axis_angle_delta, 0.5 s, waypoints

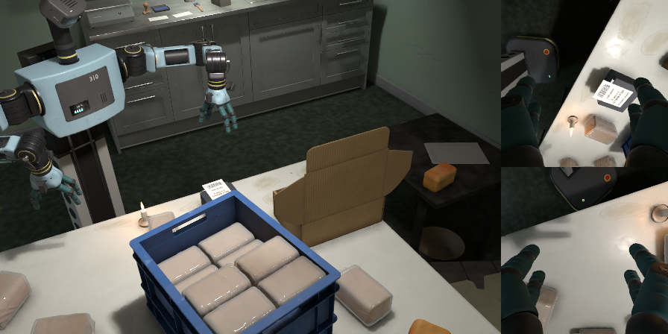R 343 -285 207, -17 14 -97, 64 77 0, 104, tips 18 -60 131, 19 60 131, -19 60 131, -19 -60 131. L 455 288 253, 1 -10 -99, 100 7 0, 112, tips 18 66 131, 19 -66 131, -19 -66 131, -19 66 131. Base. Camera 1572 -665 1064, -59 58 -57, 73 68 -6

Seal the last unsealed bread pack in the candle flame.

right position: 0.1 0.0 0.0; gripper: 10.4; thumb: 0.0 0.0 0.0; index: 0.0 0.0 0.0; middle: 0.0 0.0 0.0; ring: 0.0 0.1 0.0
left position: 0.1 0.0 0.0; rotation: -0.86 0.51 -0.01 0.1; thumb: 0.0 0.0 0.0; middle: 0.0 0.0 0.0; ring: 0.0 0.0 0.0
base: -4.8 -7.2 2.2
